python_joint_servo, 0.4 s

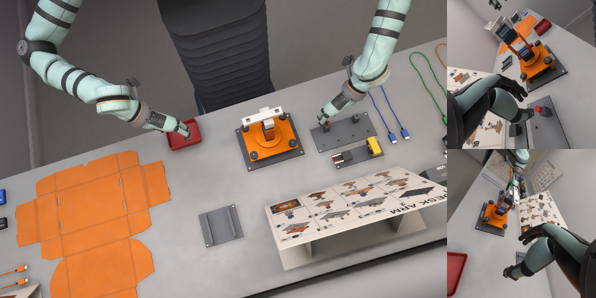R joints 30 59 -34 111 94 -71 4, 426 -207 242, 0 0 -100, 54 84 0, 60, tips 12 3 105, 20 75 105, 5 75 106. L joints 55 57 -84 80 128 -36 -53, 465 228 109, 0 0 -100, -35 94 0, 24, tips 13 -21 104, 20 -58 105, 6 -58 105. Torso joints 388. Base. Camera 854 -46 1124, -36 -5 -93, 26 95 -15
right.servo_j([0.521, 1.031, -0.595, 1.941, 1.639, -1.230, 0.074])
right.gripper.move(0.060)
right.move_thumb(0.012, 0.003, 0.105)
right.move_index(0.020, 0.075, 0.105)
right.move_middle(0.005, 0.075, 0.106)
left.servo_j([0.953, 0.991, -1.472, 1.388, 2.236, -0.620, -0.929])
left.gripper.move(0.024)
left.move_thumb(0.013, -0.021, 0.104)
left.move_index(0.020, -0.058, 0.105)
left.move_middle(0.006, -0.058, 0.105)
torso.move(0.388)
base.move(0.000, 0.000, 0.000)

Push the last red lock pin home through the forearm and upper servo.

right.servo_j([0.521, 1.031, -0.596, 1.941, 1.637, -1.231, 0.077])
right.move_middle(0.005, 0.076, 0.106)
left.servo_j([0.944, 0.985, -1.468, 1.380, 2.235, -0.619, -0.938])
left.move_thumb(0.013, -0.021, 0.105)
